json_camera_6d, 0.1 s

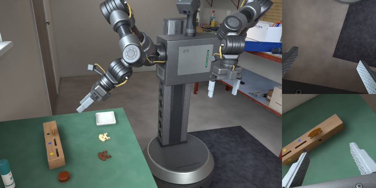R -234 46 850, -74 66 9, -13 -28 95, 75. L 356 -4 933, -3 91 41, 96 -9 25, 110. Camera 518, 2 -91 -41
{"right": {"position": [-0.234, 0.046, 0.850], "rotation": [-0.657, -0.695, -0.293, -0.131, -0.277, 0.952], "gripper": 0.075}, "left": {"position": [0.356, -0.004, 0.933], "rotation": [-0.267, -0.401, 0.876, 0.963, -0.086, 0.254], "gripper": 0.110}}

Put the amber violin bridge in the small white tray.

{"right": {"position": [-0.251, 0.054, 0.834], "rotation": [-0.579, -0.695, -0.425, -0.276, -0.324, 0.905], "gripper": 0.072}, "left": {"position": [0.356, -0.004, 0.934], "rotation": [-0.268, -0.401, 0.876, 0.963, -0.088, 0.255], "gripper": 0.110}}
